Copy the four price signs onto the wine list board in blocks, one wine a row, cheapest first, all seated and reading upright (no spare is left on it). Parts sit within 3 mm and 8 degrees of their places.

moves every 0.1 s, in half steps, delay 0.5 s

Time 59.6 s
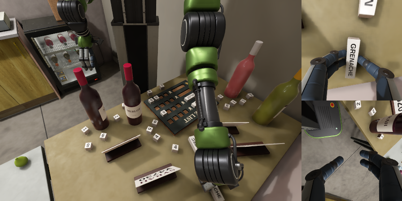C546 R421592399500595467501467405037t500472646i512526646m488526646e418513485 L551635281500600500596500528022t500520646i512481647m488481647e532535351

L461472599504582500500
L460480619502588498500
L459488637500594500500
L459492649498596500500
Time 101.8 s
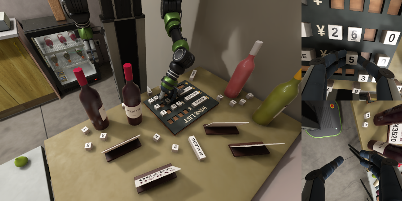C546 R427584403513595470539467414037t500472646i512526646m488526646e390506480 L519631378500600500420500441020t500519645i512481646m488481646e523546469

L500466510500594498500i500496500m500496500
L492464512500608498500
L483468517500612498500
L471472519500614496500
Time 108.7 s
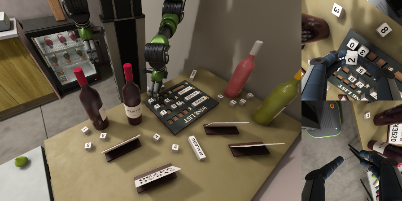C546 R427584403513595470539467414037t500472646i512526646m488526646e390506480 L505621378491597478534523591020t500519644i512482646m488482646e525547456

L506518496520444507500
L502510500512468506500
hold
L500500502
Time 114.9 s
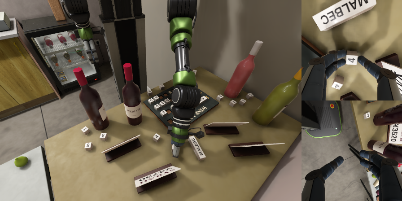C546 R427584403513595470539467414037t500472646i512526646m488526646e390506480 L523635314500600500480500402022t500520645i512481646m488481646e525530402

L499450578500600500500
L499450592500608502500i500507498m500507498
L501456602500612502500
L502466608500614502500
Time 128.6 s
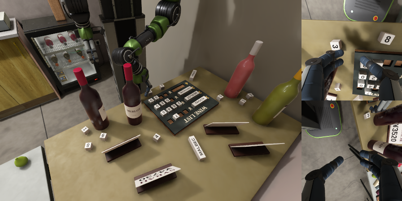C546 R427584403513595470539467414037t500472646i512526646m488526646e390506480 L482626379503599485583506556036t500527645i512474646m488474646e518546446

hold
L502500500500500500500
hold
L502502500
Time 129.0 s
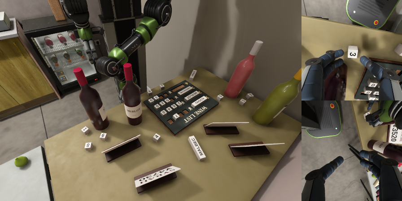C546 R426584403513595470539467414037t500472646i512526646m488526646e389506480 L472629375509599489575500566036t500527645i512474646m488474646e505541431

L502518502
L502532504
L504530506
hold
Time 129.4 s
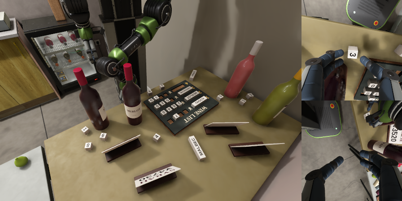C546 R427584403513595470539467414037t500472646i512526646m488526646e390506480 L473630375509599489575500566036t500527645i512474646m488474646e504541431

L502504502
hold
hold
L500500500t500497500i500504500m500503500
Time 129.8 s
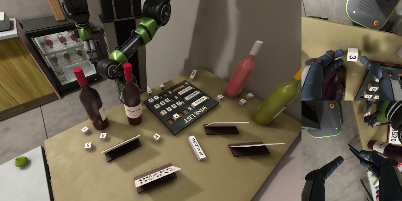C546 R427584403513595470539467414037t500472646i512526646m488526646e390506480 L473633375509599489575500566036t500527645i512474646m488474646e504541430

L500502500t500489500i500511500m500511500
Li500511500
L504500500500502500500t500500501i500501500m500501500
L512486504500512500500t500498499i500502499m500502499
L522472507500524500500t500493497i500505498m500504498
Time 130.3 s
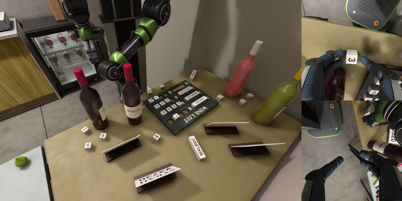C546 R427584403513595470539467414037t500472646i512526646m488526646e390506480 L473634375509599489575500566036t500527645i512474646m488474646e503540429

L542454513500544502500t500490497i500508498m500508498
L563442516500564500500i500508498
L589440521500582500500
L609442524500594498500
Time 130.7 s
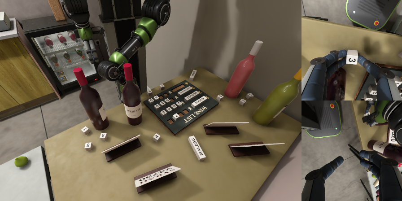C546 R427584403513595470539467414037t500472646i512526646m488526646e390506480 L473634375509599489576500565024t500521646i512481647m488480647e503540429

L629454528500602498500
L641466527498608498500
L645484527498610498500
L639500523498606498500
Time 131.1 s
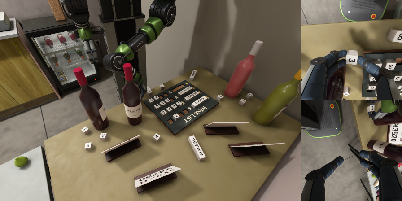C546 R427584403513595470539467414037t500472646i512526646m488526646e390506480 L480626377505599488591501541020t500519645i512482646m488482646e511544438

L621518518498598498500
L598534511496586498500
L568544502496566498500
L542548495496546498500
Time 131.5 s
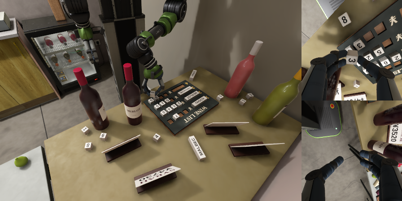C546 R427584403513595470539467414037t500472646i512526646m488526646e390506480 L502619381496599487598501480020t500519645i512482646m488482646e528546461

L522534493496526500500
L510518496
L504506500498502500500
hold
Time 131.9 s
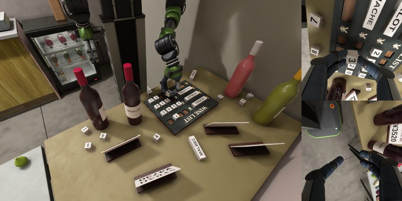C546 R427584403513594470539467414037t500472646i512526646m488526646e390506480 L522622385490599491571501430020t500519645i512482646m488482646e530543482

L500500500
hold
L496500498500498500500
L496502498500496500500
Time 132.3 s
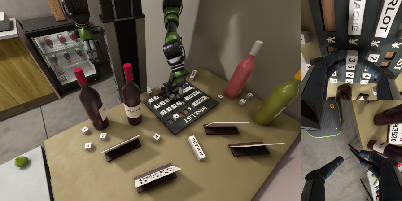C546 R427584403513595470539467414037t500472646i512526646m488526646e390506480 L526628384488599491559500419020t500519645i512482646m488482646e526542483

L496506498
L498508500
L500508500
L500506500
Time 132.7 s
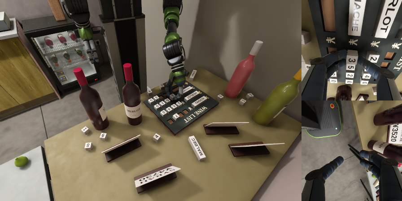C546 R427584403513595470539467414037t500472646i512526646m488526646e390506480 L526628384489599491559499419020t500519645i512482646m488482646e526542483

L500508498
L500510498
hold
L500506500
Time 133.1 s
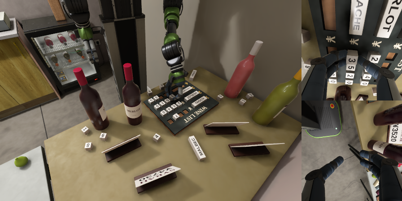C546 R427584403513595470539467414037t500472646i512526646m488526646e390506480 L526629384489599491561499420020t500519645i512482646m488482646e526542483

hold
hold
R502500498 L500502500t500494498i500505498m500505498
R506500496 Lt500498499i500502499m500502499
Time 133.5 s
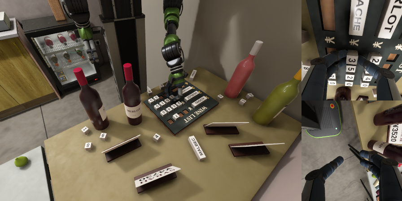C546 R427584403513595470539467414037t500472646i512526646m488526646e390506480 L526630384489599491561499420020t500519645i512482646m488482646e526543482

R508500496 Lt500501500i500499500m500499500
R508500494 L500500500502496500500t500502500i500498500m500498500
L504490502502484500500t500503500i500496500m500496500
L506478506504468502500t500504500i500495501m500495500
R502500500 L511462518506446504500t500505500i500493500m500494500
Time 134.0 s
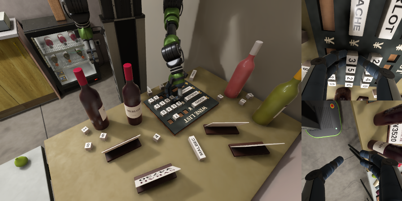C546 R427584403513595470539467414037t500472646i512526646m488526646e389506479 L526631384489599491561499420020t500519645i512483646m488482646e526543482

L513450532508424506500
L514440550508406508500i500496500
L512434566508396510500
L511432582508390512500
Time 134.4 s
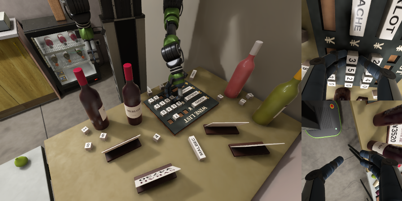C546 R428584402513595470539467414037t500472646i512526646m488526646e383507475 L526630384489599491563500422025t500522645i512481646m488480646e526543482

L509430594508390512500
L508428604506390514500
L506428612505390516500
L506430614503388516500
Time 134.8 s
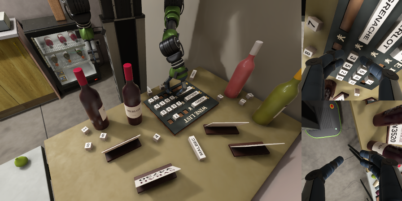C546 R428584402513595470539467414037t500472646i512526646m488526646e383507475 L528622389489599491589505454035t500527645i512474646m488475646e528542484

L504432616501388516500
L502436612497388516500
L500438608494390514500
L497444598492390512500
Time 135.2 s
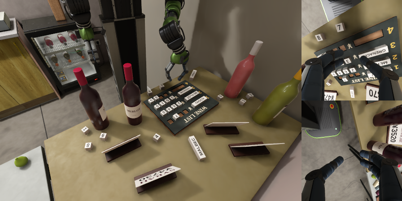C546 R428584402513595470539467414037t500472646i512526646m488526646e383507475 L529610404489599487597513519036t500527645i512474646m488474646e530539492

L495448588492390510500
L495456576490396508500
L494464562490404504500
L493474544492422502500
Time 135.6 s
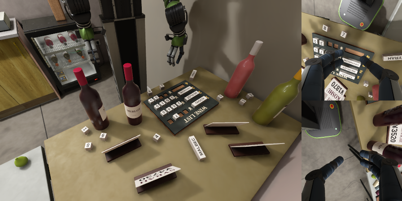C546 R428584402513595470539467414037t500472646i512526646m488526646e383507475 L530598424491597479562522576036t500527645i512474646m488474646e525531508

L495482528494442502500
L498490514498468502500
L500496504500486500500
L502500500
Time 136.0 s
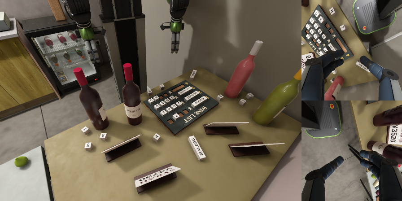C546 R428584402513594470539467414037t500472646i512526646m488526646e383507475 L530588441502596471500529596036t500527645i512474646m488474646e507517522

L504502500500500500500
hold
hold
hold
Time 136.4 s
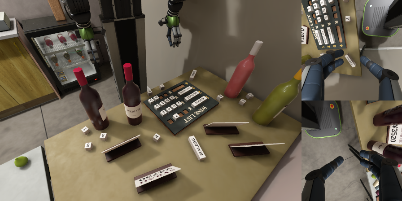C546 R428584402513594470539467414037t500472646i512526646m488526646e383508474 L529584447513595470462533587036t500527645i512474646m488474646e485508520

hold
hold
L502500496
R504500496 L504500496
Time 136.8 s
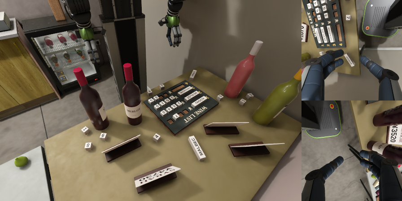C546 R428584402513594470539467414037t500472646i512526646m488526646e383507475 L529585448513595470461533586036t500527645i512474646m488474646e485508520

hold
hold
hold
hold
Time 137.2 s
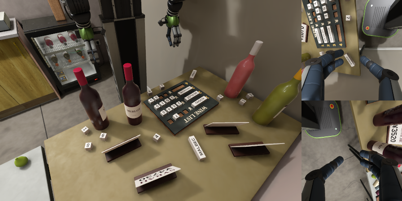C546 R428584402513594470539467414037t500472646i512526646m488526646e383507475 L529584447513595470461533586036t500527645i512474646m488474646e485508520

B498501506
B495503517
B492506529
B489508540
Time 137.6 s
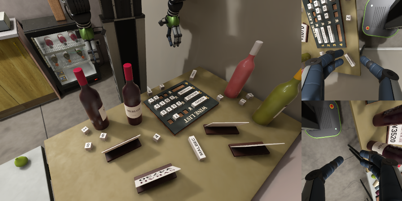C546 R428584402513594470539467414037t500472646i512526646m488526646e383508474 L529585447513595470461533586036t500527645i512474646m488474646e485508520

B485510551
B482512560
B480513568
B478513573
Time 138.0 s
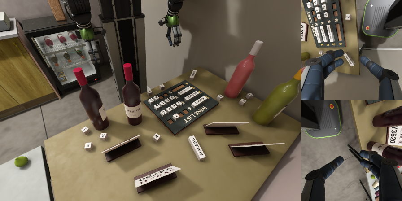C546 R429585402514595470540467415037t500472646i512526646m488526646e383508474 L529584449514595471460532586036t500527645i512474646m488474646e484508521

B477514577
B477514579
L500500498 B477514580
B477514578
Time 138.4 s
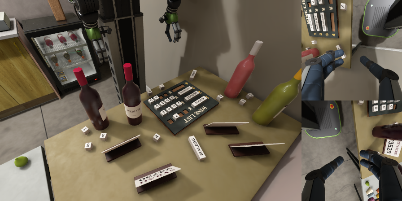C546 R438585404518595473552467421037t500472646i512526646m488526646e381508469 L530585465518595473448532579036t500527645i512474646m488474646e474508530

B478514574
B480513568
B482511560
B485509551
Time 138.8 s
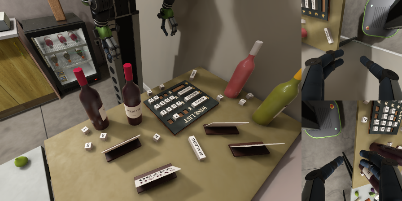C546 R450584411523594477568467435037t500472646i512526646m488526646e381508460 L526585491524595478432533565036t500527645i512474646m488474646e458508541

B488508541
B492506530
B495504518
hold
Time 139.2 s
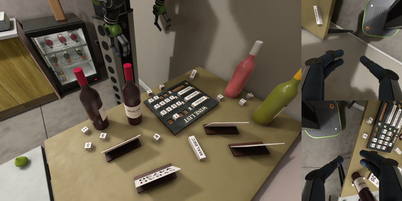C546 R460584419528594483581467451037t500472646i512526646m488526646e382508452 L517585514528595483419533549036t500527645i512474646m488474646e439508549

hold
hold
hold
hold
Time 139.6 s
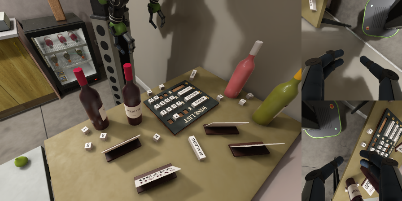C546 R465584425530594486587467462037t500472646i512526646m488526646e383508448 L509585526530594487413533538036t500527645i512474646m488474646e428508551

hold
hold
hold
hold
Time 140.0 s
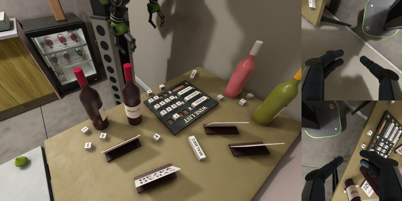C546 R466585425530595487587467463037t500472646i512526646m488526646e383508448 L509585527530595487413533537036t500527645i512474646m488474646e427508551

R514508498500480502500
R528518497500458502500
R552534498500428504500
R574546499500408506500
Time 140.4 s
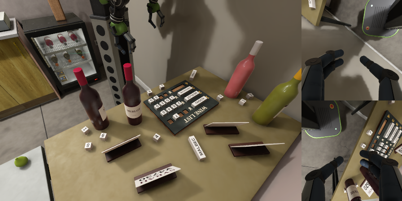C546 R465584425530594487587467463037t500472646i512526646m488526646e383508448 L509585527530595487413533537036t500527645i512474646m488474646e427508551

R598556501500394508500
R616562504498390510500
R632564510494388510500
R641564517492388510500
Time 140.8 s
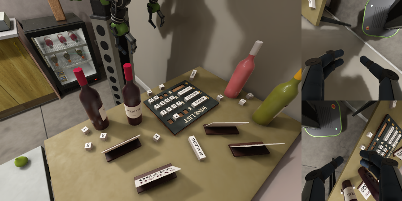C546 R467586425531595490591468472037t500472646i512526646m488526646e384510445 L509585527530595487413533537036t500527645i512474646m488474646e427508551

R647562523488388510500
R649560525488388510500
R649556529486388506500
R649554531486388504500
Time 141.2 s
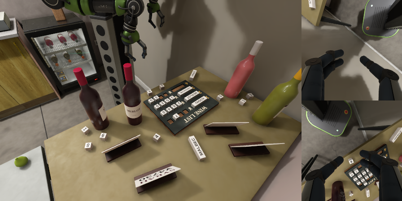C546 R482595426528596508591471529037t500472646i512526646m488526646e398526431 L509584527530595487413533537036t500527645i512474646m488474646e427508551

R647552533484388503500
R647552535484388501500
R647552535486390496500
R645552535488390494500
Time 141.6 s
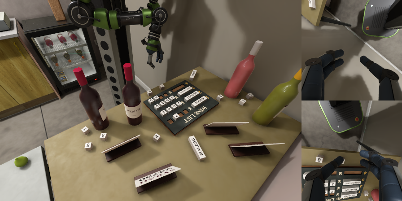C546 R507607430512598516553480582037t500472646i512526646m488526646e425541424 L509585527530595487413532537036t500527645i512474646m488474646e427508551

R637550535490390492500
R627546532492392492500
R603538527494408492500
R575528519496430492500
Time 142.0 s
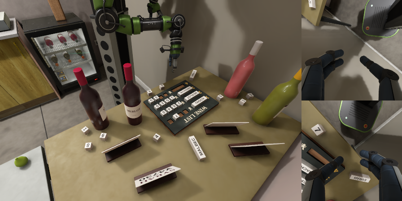C546 R533616435499599511488489599037t500472646i512526646m488526646e449546426 L509585527530595487413532537036t500527645i512474646m488474646e427508551

R540518511500458492500
hold
hold
hold
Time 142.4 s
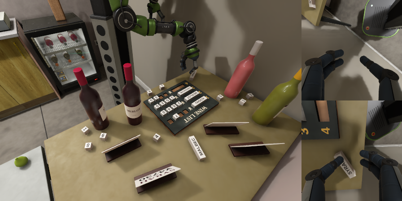C546 R558625442496600502429496570037t500472646i512526646m488526646e468546431 L509585527530595487413532537036t500527645i512474646m488474646e427508551

R498498498500500500500
hold
hold
R500522502500502500500
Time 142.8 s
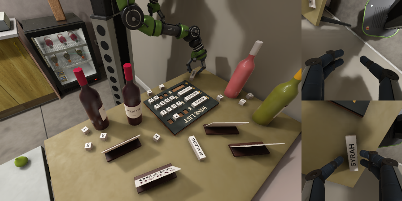C546 R569629445500600499410500543037t500472646i512526646m488526646e474545433 L509585527530595487413532537036t500527645i512474646m488474646e427508551

R498540504
R498538504502502500500
hold
hold
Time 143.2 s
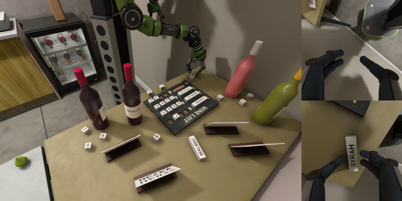C546 R568629444500600500410500543037t500472646i512526646m488526646e474545432 L509585527530595487413532537036t500527645i512474646m488474646e427508551

hold
hold
hold
R498498500
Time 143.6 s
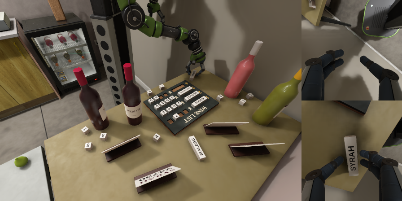C546 R568634445500600500410500544037t500472646i512526646m488526646e476545433 L509585527530595487413532537036t500527645i512474646m488474646e427508551

R496498500
hold
R498500500
hold
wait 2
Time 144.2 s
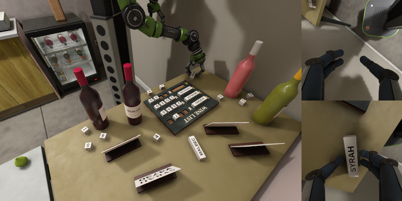C546 R568634445500600501410500544037t500472646i512526646m488526646e476544433 L509585527530595487413532537036t500527645i512474646m488474646e427508551

Rt500509500i500492500m500492500
R500502498t500512500i500488500m500488500
Rt500504499i500498500m500498500
R498498498t500506498i500496499m500496499
R492484490498504500500t500512495i500492497m500492497
R485466480498510500500t500519492i500486495m500486495
R473450461498518500500t500517493i500486495m500486495
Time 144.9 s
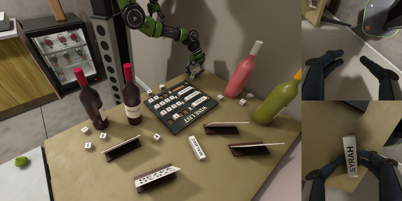C546 R568634445500600501410500544034t500474646i512525646m488525646e476545433 L509585527530595487413532537036t500527645i512474646m488474646e427508551

R456444443498524502500i500485494m500485494
R439452426500530502500
R427466414500534500500i500485495m500485495
R421486407500536500500
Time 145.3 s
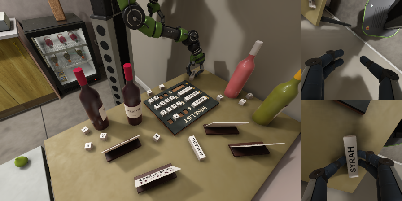C546 R568634444500600500410500544021t500482645i512519646m488519646e475545433 L509585527530595487413532537036t500527645i512474646m488474646e427508551

R419500405500536500500
R423514409500534500500
R427520418500530500500
R442522436498524500500
